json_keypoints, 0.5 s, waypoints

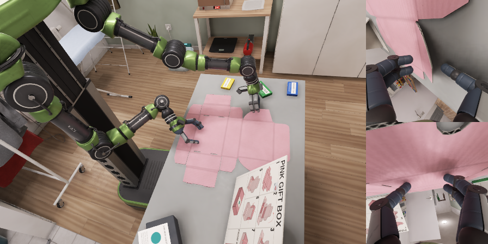R 491 -2 902, 78 2 -63, 5 99 10, 66, tips 0 -42 145, 12 41 146, -12 41 147. L 770 157 907, 20 -66 -72, 20 75 -63, 50, tips 0 34 131, 12 -33 132, -12 -33 132. Base. Camera 709 -564 1769, -28 57 -78, 96 21 -19
{"right": {"points": [397.8, -4.5, 976.8, 489.0, -44.4, 897.3, 493.4, 40.7, 905.7], "thumb": [0.0, -41.8, 145.3], "index": [11.5, 40.7, 146.2], "middle": [-11.5, 41.2, 146.7]}, "left": {"points": [746.3, 236.1, 994.3, 777.2, 183.3, 885.3, 763.0, 130.5, 929.4], "thumb": [0.0, 34.3, 130.9], "index": [11.5, -33.0, 132.2], "middle": [-11.5, -33.0, 132.2]}, "base": [0.0, 0.0, 0.000]}

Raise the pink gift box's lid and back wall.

{"right": {"points": [399.0, -6.6, 968.3, 488.5, -46.2, 886.4, 492.8, 39.8, 895.2], "thumb": [0.0, -42.8, 146.4], "index": [11.5, 41.7, 147.1], "middle": [-11.5, 41.6, 146.6]}, "left": {"points": [730.1, 199.3, 1000.4, 771.3, 126.0, 906.9, 745.5, 81.0, 960.9], "thumb": [0.0, 37.9, 136.2], "index": [11.5, -36.3, 136.5], "middle": [-11.5, -36.3, 136.5]}}
